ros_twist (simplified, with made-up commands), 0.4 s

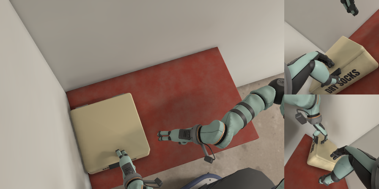R 393 74 951, 17 19 -97, 64 73 26, 64, tips 13 1 104, 18 78 105, 3 78 105. L 427 247 891, 33 -2 -94, -94 5 -33, 34, tips 11 -17 104, 17 -63 105, 3 -66 105. Base. Camera 246 300 2106, 28 -19 -94, -53 -85 1

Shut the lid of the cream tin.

right_twist: {linear: {x: 0.000, y: 0.000, z: 0.000}, angular: {x: 0.00, y: 0.00, z: 0.00}}
right_gripper: {position: 0.064}
right_thumb: {thumb_x: 0.000, thumb_y: 0.000, thumb_z: 0.000}
right_index: {index_x: 0.000, index_y: 0.000, index_z: 0.000}
right_middle: {middle_x: 0.000, middle_y: 0.000, middle_z: 0.000}
left_twist: {linear: {x: -0.001, y: -0.001, z: 0.004}, angular: {x: -0.01, y: 0.02, z: 0.00}}
left_gripper: {position: 0.033}
left_thumb: {thumb_x: -0.002, thumb_y: 0.008, thumb_z: 0.002}
left_index: {index_x: -0.001, index_y: 0.000, index_z: -0.001}
left_middle: {middle_x: 0.000, middle_y: 0.005, middle_z: 0.000}
cmd_vel: {linear: {x: 0.000, y: 0.000}, angular: {z: 0.000}}
